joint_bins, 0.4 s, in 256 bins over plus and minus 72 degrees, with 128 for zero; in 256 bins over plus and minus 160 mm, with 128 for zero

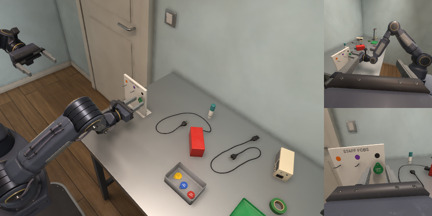R joints 0 53 8 106 3 -68 152, 667 -128 971, 100 3 0, 3 -100 0, 42. L joints 13 -6 -2 118 61 78 66, 359 125 1178, 22 -95 -20, -97 -23 1, 110. Torso joints 488. Base. Camera 145 -773 1774, 52 47 -71, 72 -69 7

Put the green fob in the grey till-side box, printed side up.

128 129 128 124 128 130 128 98 128 128 128 128 128 128 128 255 128 128 128 128
